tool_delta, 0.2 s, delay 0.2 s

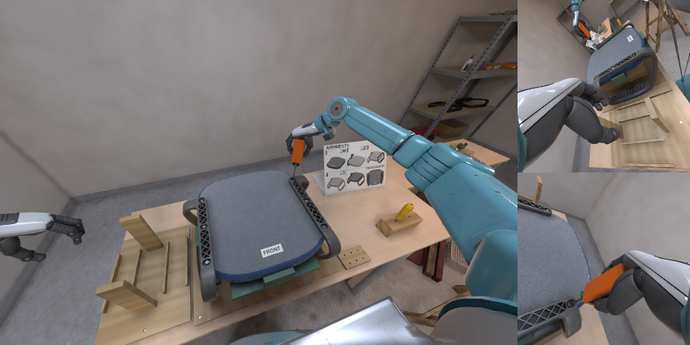R 154 391 562, -1 100 2, -81 -2 58, 36, tips 6 22 123, 21 71 125, 5 76 125. L -474 402 190, 0 100 0, -76 0 -65, 50, tips 15 -14 124, 21 -79 125, 4 -79 125. Base. Head -17 41. Camera 788, 0 66 75, 100 0 0

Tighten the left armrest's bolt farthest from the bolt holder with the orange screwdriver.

R500500498500500470485t519532490i499483495m499487496 L500500500500500500501t500500500i500500500m500500500 B500500500 E500500
